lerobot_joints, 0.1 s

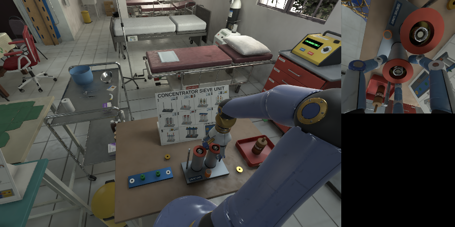R joints 78 23 59 125 -28 46 4, 375 -159 140, 0 0 -100, 100 -8 0, 53, tips 0 -36 146, 30 17 146, -29 17 146. Torso joints 581. Base. Camera 21 132 761, 71 -16 -69, -23 -97 0
{"j1.pos": 78.0, "j2.pos": 23.1, "j3.pos": 59.1, "j4.pos": 125.4, "j5.pos": -27.7, "j6.pos": 46.0, "j7.pos": 3.7, "grip.pos": 38, "thumb_x.pos": 0.0, "thumb_y.pos": -35.7, "thumb_z.pos": 146.3, "index_x.pos": 30.0, "index_y.pos": 17.4, "index_z.pos": 145.9, "middle_x.pos": -28.9, "middle_y.pos": 17.2, "middle_z.pos": 145.7, "t1.pos": 581.4, "forward.pos": 0.0, "left.pos": 0.0, "turn_left.pos": 0.0}

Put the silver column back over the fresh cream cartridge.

{"j1.pos": 79.9, "j2.pos": 21.3, "j3.pos": 61.1, "j4.pos": 124.7, "j5.pos": -25.3, "j6.pos": 47.8, "j7.pos": 1.6, "grip.pos": 48, "thumb_x.pos": 0.0, "thumb_y.pos": -42.8, "thumb_z.pos": 146.2, "index_x.pos": 37.6, "index_y.pos": 21.9, "index_z.pos": 145.9, "middle_x.pos": -36.4, "middle_y.pos": 21.2, "middle_z.pos": 145.7, "t1.pos": 581.5, "forward.pos": -0.1, "left.pos": 0.1, "turn_left.pos": 0.0}
